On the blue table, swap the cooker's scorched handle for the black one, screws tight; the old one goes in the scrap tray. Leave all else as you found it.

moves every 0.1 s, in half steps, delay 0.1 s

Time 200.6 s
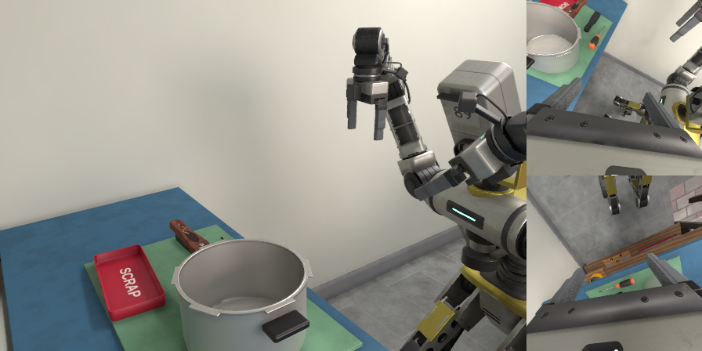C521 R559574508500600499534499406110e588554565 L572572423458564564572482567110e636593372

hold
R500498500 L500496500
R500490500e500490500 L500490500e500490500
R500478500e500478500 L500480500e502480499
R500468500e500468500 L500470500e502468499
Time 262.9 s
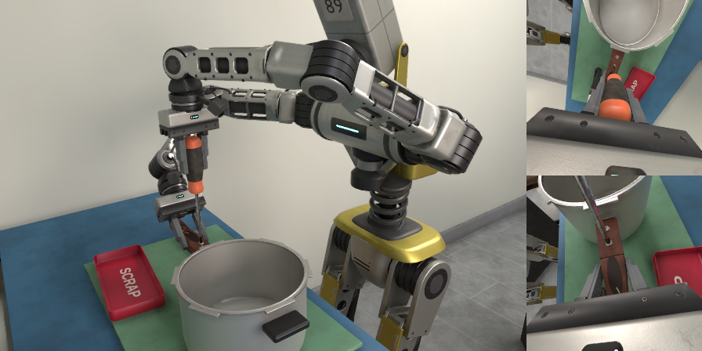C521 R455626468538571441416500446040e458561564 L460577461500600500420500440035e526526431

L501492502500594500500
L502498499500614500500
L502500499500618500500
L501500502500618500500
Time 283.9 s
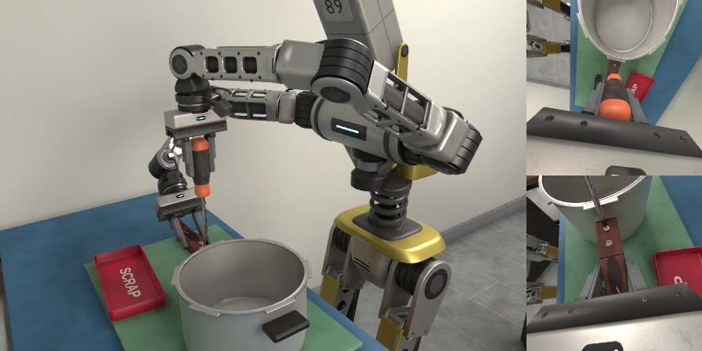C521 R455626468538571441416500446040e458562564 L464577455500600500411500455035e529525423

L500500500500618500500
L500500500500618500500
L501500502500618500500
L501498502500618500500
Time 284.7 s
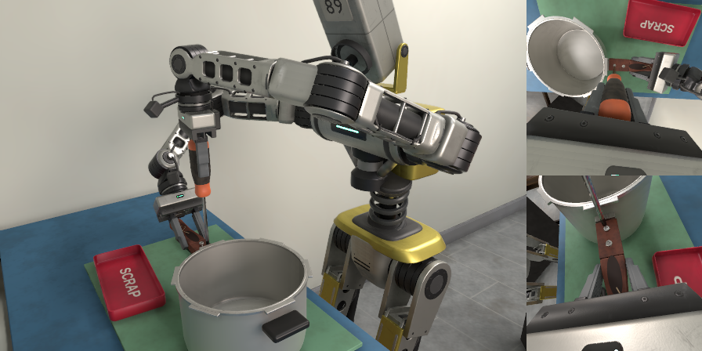C521 R455626468538571441416500446040e458562564 L465577455500600499472501596035e526533419

L500500500502618499500
L500498500500618500500e497508497
L500498500500618500500
L502498499500618500500
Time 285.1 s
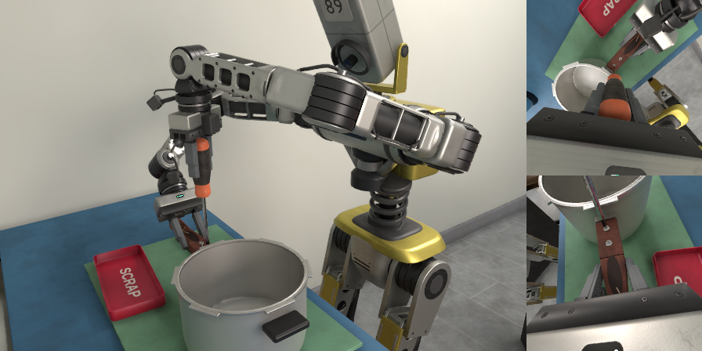C521 R455626468538571441416500446040e458561564 L465577455500600500556500583035e525536418

L500500500502618499500
L500500500500620500500
L500500500500620500500
L500500500500618500500
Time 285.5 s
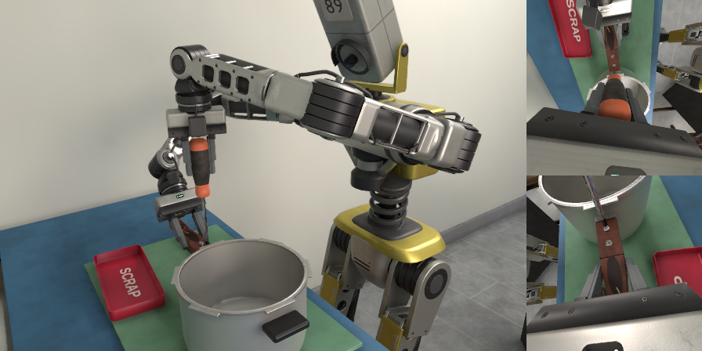C521 R455626468538571441416500446040e458561564 L465577455500600500600500510035e524538417

L500498500500618500500
L500500500500610500500
L502506501500570500500
L502512499500518500500
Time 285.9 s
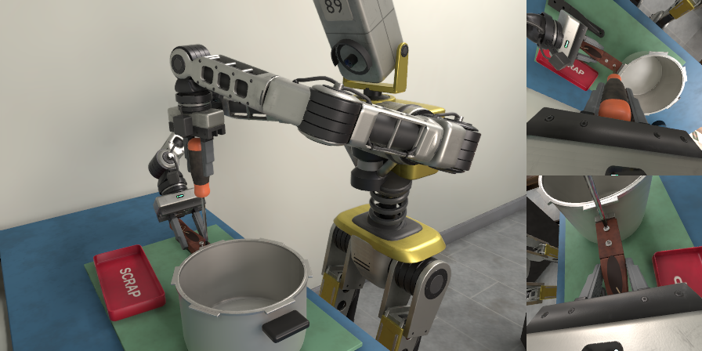C521 R455626468538571441416500446040e458561564 L464577455500600500573500431035e523541417

L500508500500456500500
L500504500500408500500
L500502500500386500500e504486501
L500502500500380500500
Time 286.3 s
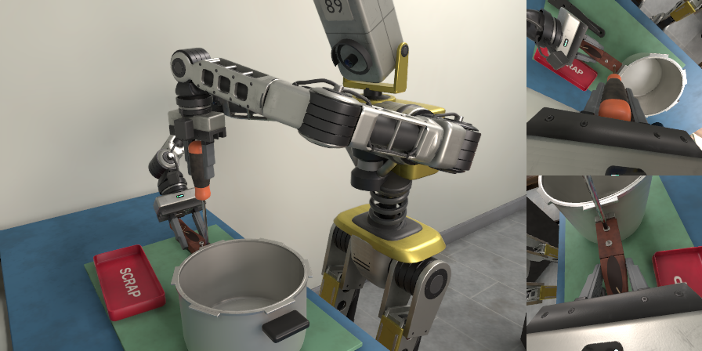C521 R455626468538571441416500446040e458561564 L465578455500600500586500449035e524541417

L500502500500380500500
L500502500500382500500
L500502500500382500500
L501502502500380500500
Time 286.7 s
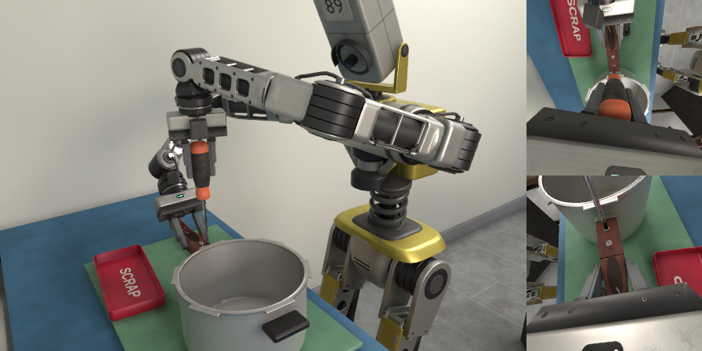C521 R455626468538571441416500446040e458561564 L465578455500600500594500534035e525538417

L501502502498380499500
L501502502499382498500
L500502500500382500500e505482505
L502502499500382500500
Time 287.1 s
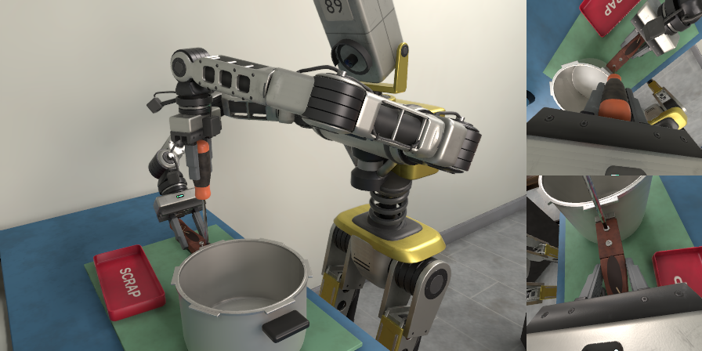C521 R455626468538571441416500446040e458561564 L464578455500600500533500594035e525536418

L500502500500382500500
L500502500499382498500
L500502500499380498500
L501502502500380500500
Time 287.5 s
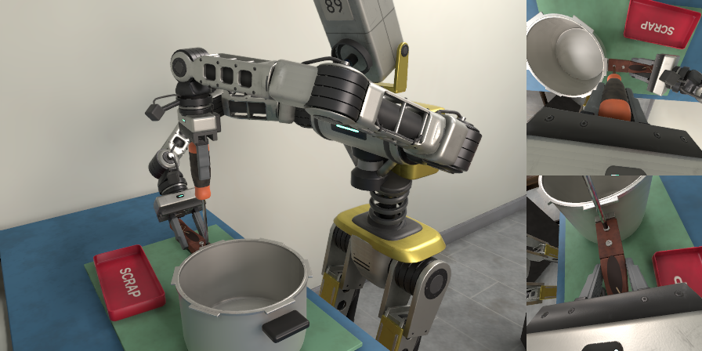C521 R455626468538571441416500446040e458561564 L464578455500600500449500586035e526532419

L501502502500382500500
L500502500500382500500
L500502500500382500500e508480512
L500502500500382500500
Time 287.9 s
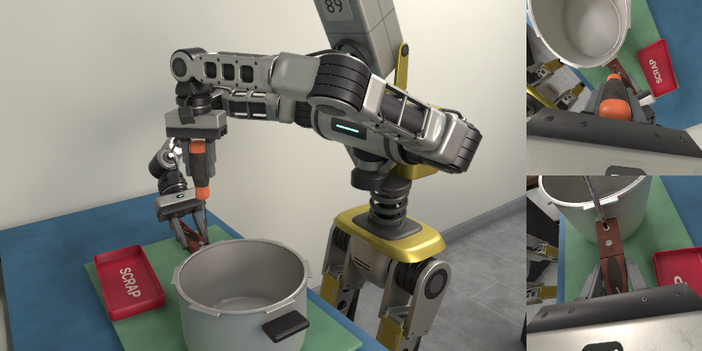C521 R455626468538571441416500446040e458561564 L464578455500600500401500515035e528529420

L500502500500382500500
L500502500500390500500
L500502500500430500500
L500502500500474500500
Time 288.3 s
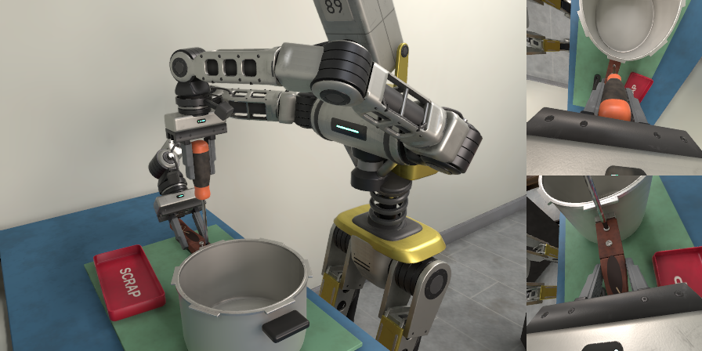C521 R456626468538571441416500446040e458562564 L464578455500600500424500435035e529525423

hold
L500502500500500500500
hold
hold
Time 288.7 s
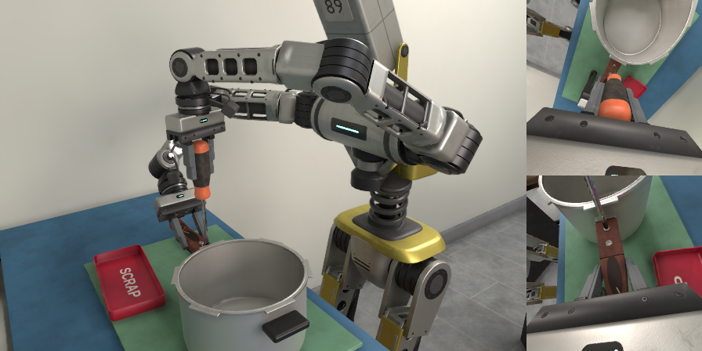C521 R456626468538571441416500446040e458562564 L464578455500600500432500426035e529524423

L500496500
L500490500500510500500
L501488502500550500500
L501494502500594500500
L500498500500614500500
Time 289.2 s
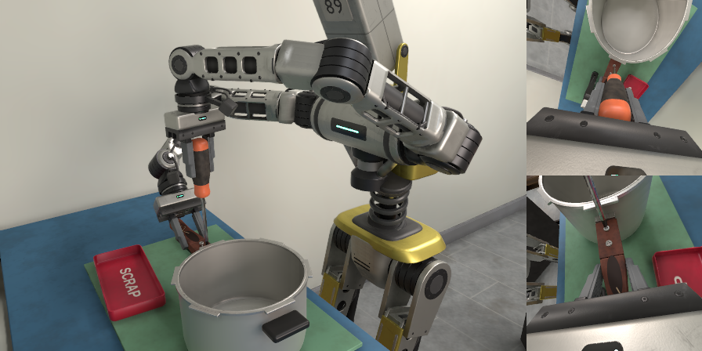C521 R455626468538571441416500446040e458562564 L464577455500600500422500438035e529525423

L500498500500618500500
L500498500500618500500
L501500502500618500500
L502500501500618500500
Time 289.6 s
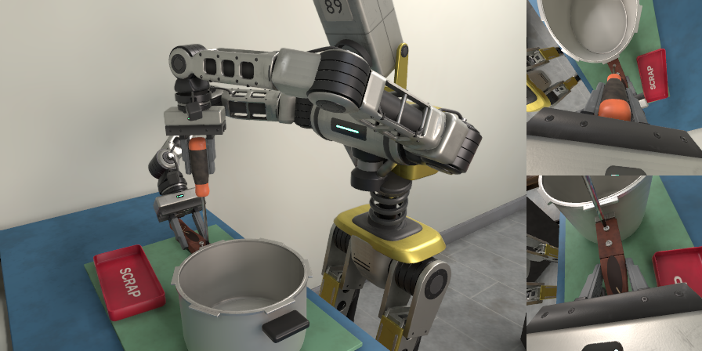C521 R455626468538571441416500446040e458562564 L464577455500600500402501519035e527529421

L502500501500620500500
L500498500500620500500
L500500500500618500500
L502500499500618500500
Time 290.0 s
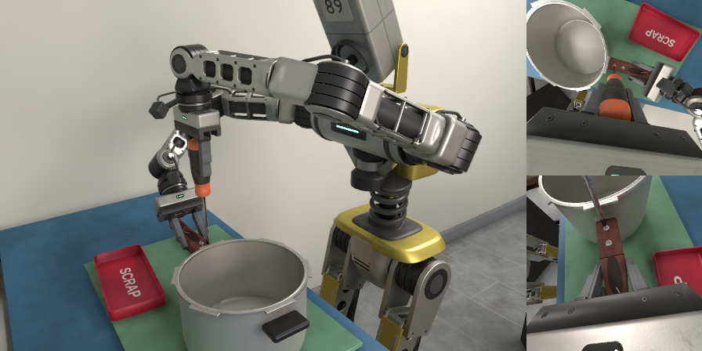C521 R455626468538571441416500446040e458562564 L464577455500600499452501588035e526532419

L502500499500618500500e498508494
L500498500502618499500
L500498500500618500500
L502500499500620500500
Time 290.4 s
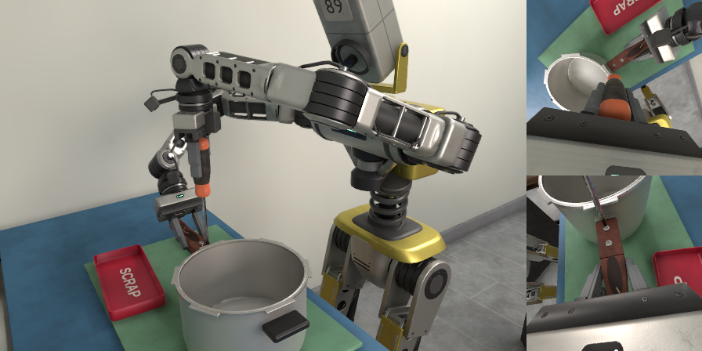C521 R455626468538571441416500446040e458561564 L465577455500600500536500593035e525535418

L502500499500620500500
L500500500500618500500
L500500500500618500500
L500498500500618500500
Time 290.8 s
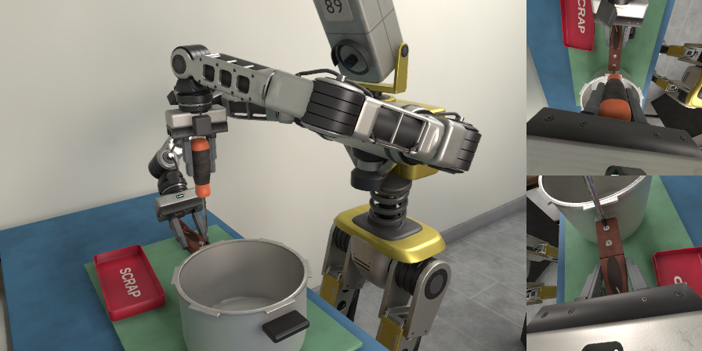C521 R455626468538571441416500446040e458561564 L465577455500600500595500531035e524538417

L500498500500620500500
L500500500500620500500
L500500500500610500500
L500506500500570500500
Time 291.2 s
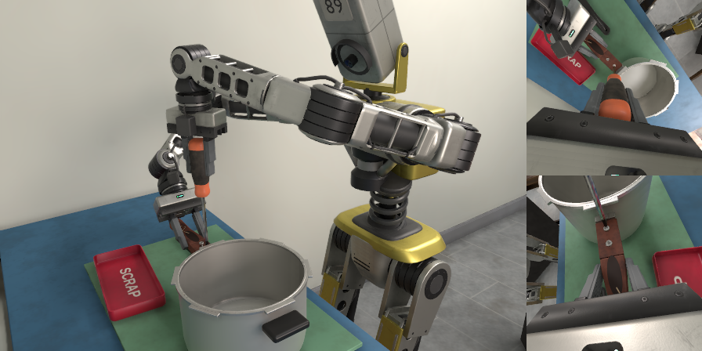C521 R455626468538571441416500446040e458561564 L465577455500600500584501446035e524540417

L500512500500518500500
L502510499500456500500
L500504500500406500500
L500504500500384500500
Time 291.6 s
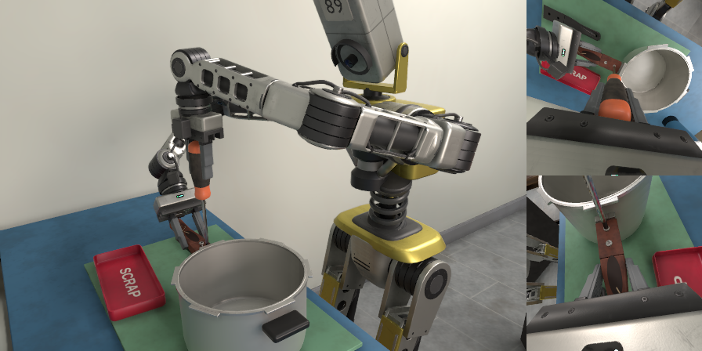C521 R455626468538571441416500446040e458561564 L465578455500600501574500433035e523542417

L500504500500380500500e504484501
L500502500500380500500
L501502502500380500500
L501504502499378498500
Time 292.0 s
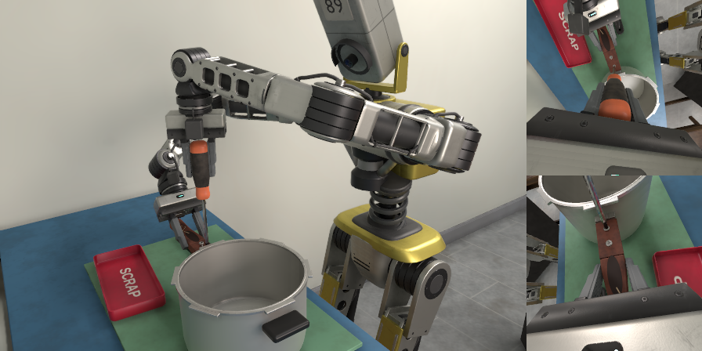C521 R455626468538571441416500446040e458561564 L465578455500600501599500512035e524539417

L501504502499380498500
L502502499500380500500
L502502499500382500500
L500504500499382498500
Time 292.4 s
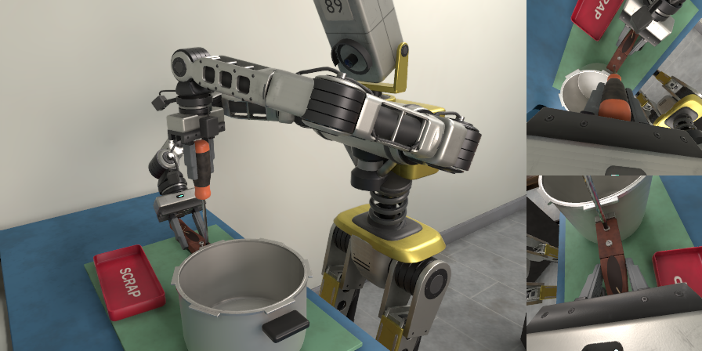C521 R455626468538571441416500446040e458561564 L465578455499600500553500585035e525536417

L501504502499382498500
L501502502499380498500
L500502500500380500500e507480509
L500502500500382500500
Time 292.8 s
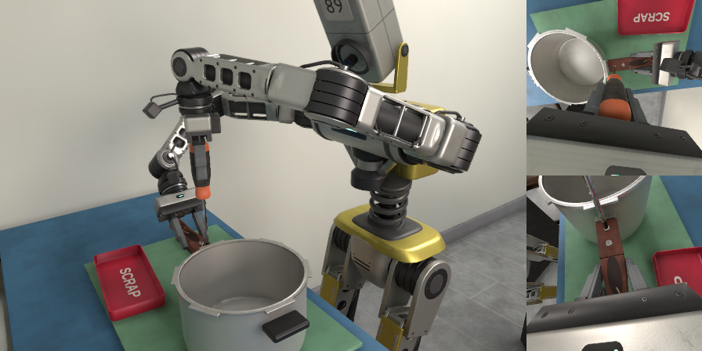C521 R455626468538571441416500446040e458561564 L465578455500600500469500595035e526534418

L500504500500382500500
L500502500500380500500
L500502500500380500500
L500502500500382500500
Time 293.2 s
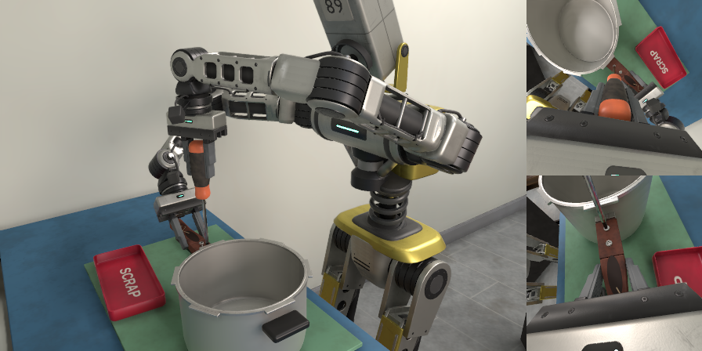C521 R455626468538571441416500446040e458561564 L464578455500600500407500536035e527530420

L500502500500382500500
L500502500500382500500
L500502500500390500500
L500502500500430500500
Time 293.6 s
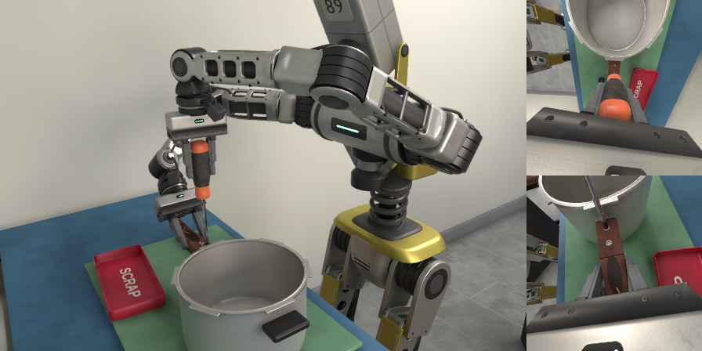C521 R455626468538571441416500446040e458561564 L465578455500600500413500451035e529526422

L500502500500474500500
hold
hold
L500496500
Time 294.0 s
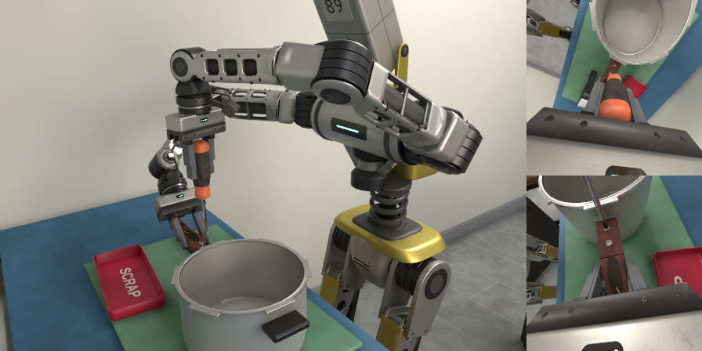C521 R455626468538571441416500446040e458561564 L465578455500600500432500427035e529525423

L500490500500508500500
L498488501500550500500
L500494500500594500500
L501498502500614500500
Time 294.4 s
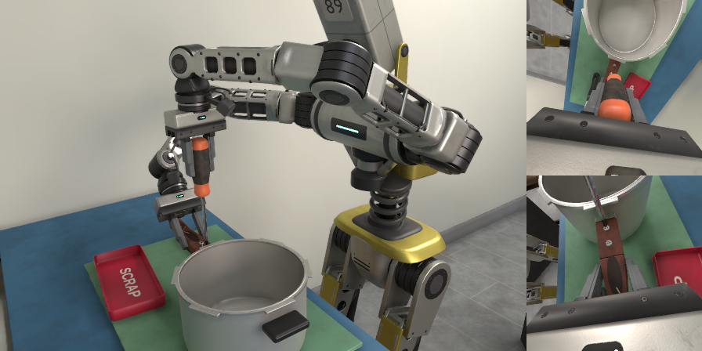C521 R455626468538571441416500446040e458562564 L464577455500600500416500446035e529525423

L500498500500618500500
L501500502500618500500
L502500501500618500500
L502500499500618500500
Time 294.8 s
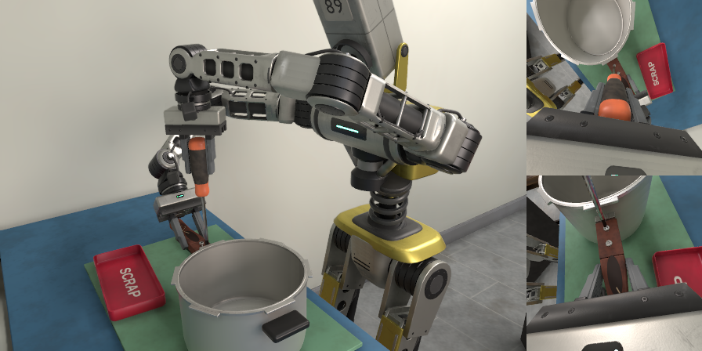C521 R455626468538571441416500446040e458561564 L464577455500600500404500529035e527529421

L500498500500620500500e496510495
L500500500500620500500
L501498502500618500500
L502500499500618500500
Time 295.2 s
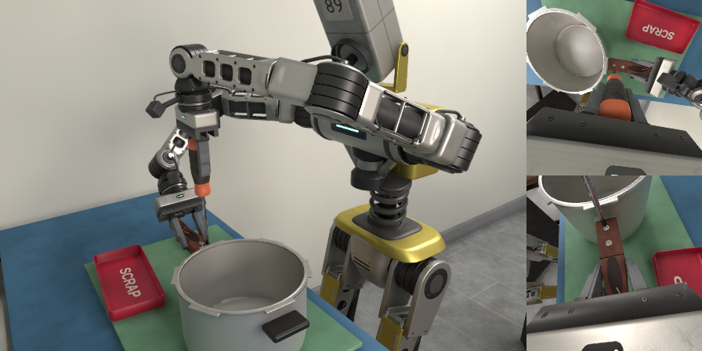C521 R455626468538571441416500446040e458561564 L464577455500600500462500592035e526532419

L502500499500618500500
L502500499500618500500
L502500499500618500500
L500498500500620500500
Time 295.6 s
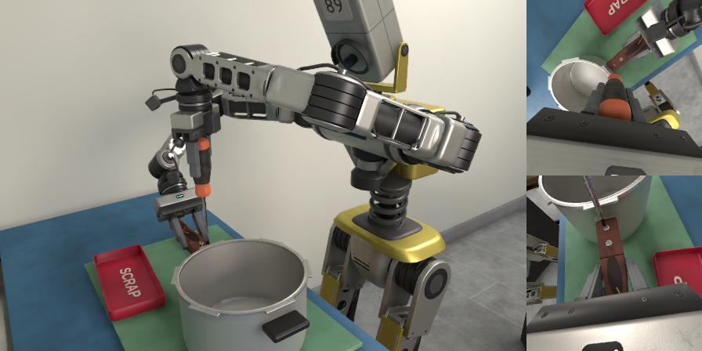C521 R455626468538571441416500446040e458561564 L465577455500600500546500589035e525535418

L500498500500620500500
L500500500500618500500
L500500500500618500500
L500498500500618500500
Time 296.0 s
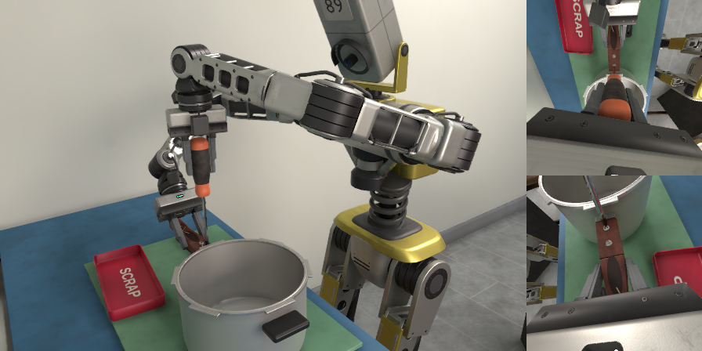C521 R455626468538571441416500446040e458561564 L465577455500600500598500521035e524538417

L500498500500620500500
L500498500500620500500
L500502500500610500500
L502508499500570500500
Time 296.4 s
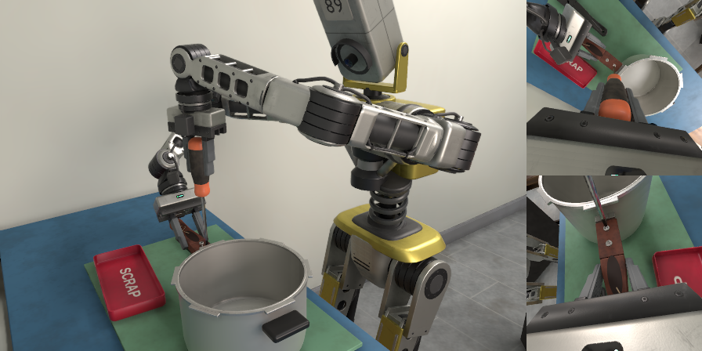C521 R455626468538571441416500446040e458561564 L464577455499600500578501438035e523541417

L502512499499518498500
L500508500500456500500
L500504500500408500500
L500502500500384500500e506486500
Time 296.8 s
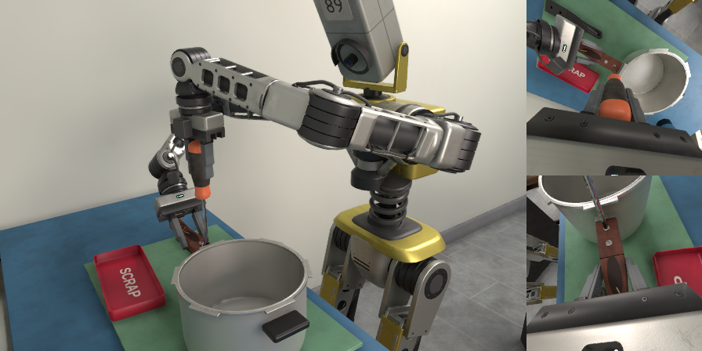C521 R455626468538571441416500446040e458561564 L465578455500600500580500440035e523542417

L500502500500378500500
L500502500500380500500
L500502500500382500500
L500502500500380500500
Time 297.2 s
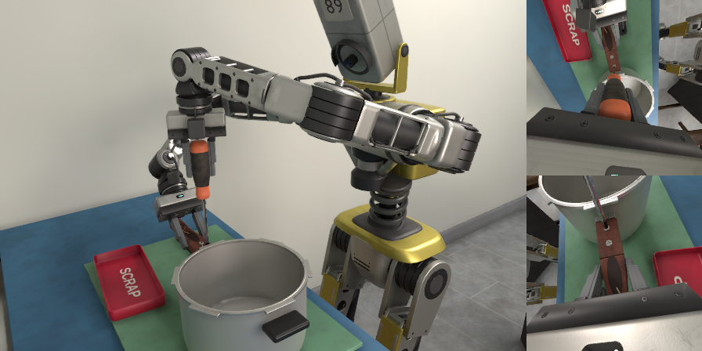C521 R455626468538571441416500446040e458562564 L465578455500600500597500523035e524539417

L501502502500380500500
L501502502499382498500
L501502502499382498500
L500502500500380500500
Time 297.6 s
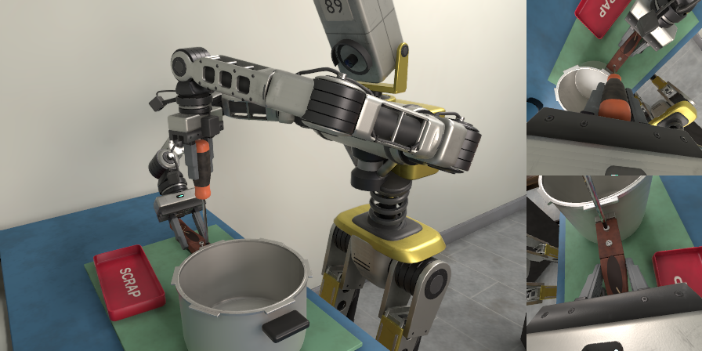C521 R455626468538571441416500446040e458561564 L464578455500600500544500590035e525537417

L502502499500380500500
L500502500500382500500e506482507
L500502500499382498500
L501502502499382498500
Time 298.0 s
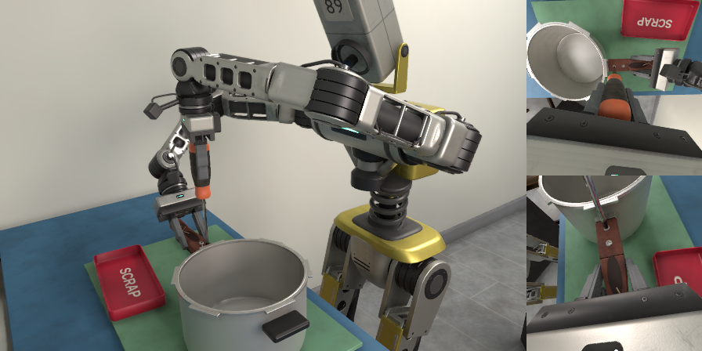C521 R455626468538571441416500446040e458562564 L464578455500600500459500591035e526534418

L501502502500382500500
L500502500500380500500
L500502500500380500500
L500502500500382500500
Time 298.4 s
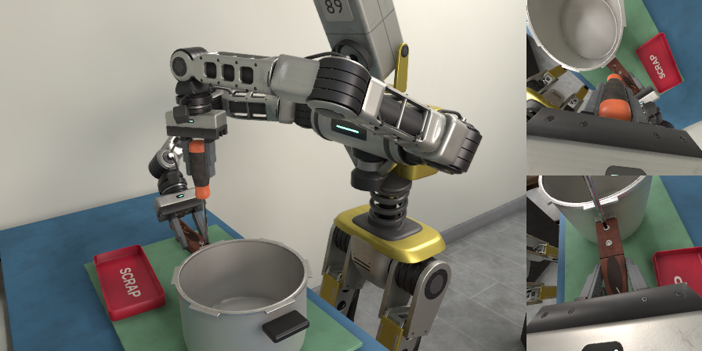C521 R455626468538571441416500446040e458562564 L464578455500600500403500526035e527531420

L500502500500382500500
L500502500500382500500
L500502500500390500500
L500502500500430500500e505484509
